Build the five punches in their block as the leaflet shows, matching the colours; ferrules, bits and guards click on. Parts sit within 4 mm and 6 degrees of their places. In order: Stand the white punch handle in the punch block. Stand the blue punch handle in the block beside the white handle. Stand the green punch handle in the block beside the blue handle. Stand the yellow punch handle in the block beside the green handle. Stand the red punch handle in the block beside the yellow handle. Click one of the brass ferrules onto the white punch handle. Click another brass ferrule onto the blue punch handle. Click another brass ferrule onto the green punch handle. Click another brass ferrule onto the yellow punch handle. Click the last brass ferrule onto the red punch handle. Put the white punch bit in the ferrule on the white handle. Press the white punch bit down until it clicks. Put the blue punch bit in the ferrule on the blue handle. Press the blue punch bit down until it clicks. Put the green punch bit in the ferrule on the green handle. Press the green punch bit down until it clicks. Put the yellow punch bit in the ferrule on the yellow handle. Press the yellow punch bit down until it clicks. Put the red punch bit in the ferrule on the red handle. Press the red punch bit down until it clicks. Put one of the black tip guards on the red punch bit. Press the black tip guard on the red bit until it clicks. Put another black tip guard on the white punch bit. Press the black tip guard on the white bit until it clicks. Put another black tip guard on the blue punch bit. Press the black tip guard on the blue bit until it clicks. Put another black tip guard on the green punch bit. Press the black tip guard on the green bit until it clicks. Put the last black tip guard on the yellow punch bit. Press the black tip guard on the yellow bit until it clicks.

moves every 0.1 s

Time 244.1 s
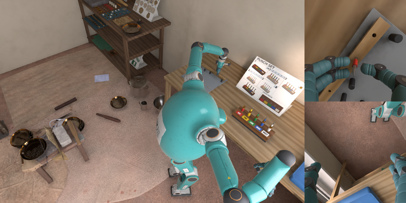C549 R646766352501600501493499600126t500425646i512574647m488574647e583714310 L655816614502600504466505406017t500518630i512483631m488483631e589729586

Lt500495500i500504500m500505500
Li500505500
Lt500495500i500505500m500505500
Lt500496500i500505500m500505500
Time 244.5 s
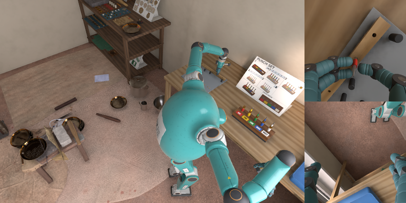C549 R646766352500600501493499600126t500425646i512574647m488574647e584714310 L655816614502600504466505406007t500512630i512488631m488488631e589729586

Lt500497500i500505500m500505500
Lt500497500i500505500m500505500
Lt500501499i500501499
Lt500498497i500502498m500502498
